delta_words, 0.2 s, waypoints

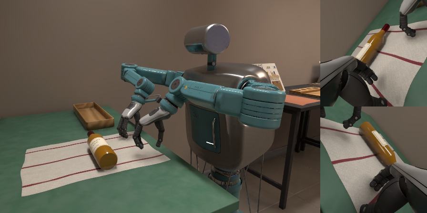R -129 350 935, -1 100 -1, -67 -1 -74, 44, tips 15 18 124, 21 76 125, 4 77 125. L -37 317 744, -2 100 -1, 99 2 13, 43, tips 15 -18 124, 21 -76 125, 5 -77 125. Base. Camera 365, 0 24 97, 100 0 0

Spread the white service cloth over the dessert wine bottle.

R down 4 cw 1 open 1t500500500i500501500m500500500 L right 5 down 20 away 5 tipnear 1 ccw 2 tipright 1 open 1t500501500i500500500m500500500 B500500500
